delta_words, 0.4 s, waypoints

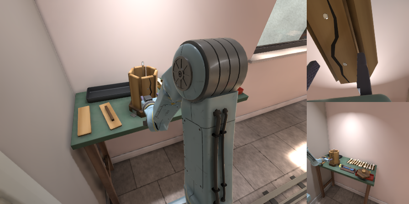R -49 412 561, -35 14 93, -94 -1 -35, 72. Base. Head -21 38. Camera 1593, 0 61 79, 100 0 0

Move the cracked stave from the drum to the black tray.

R left 5 down 12 away 29 B500500500 E501500
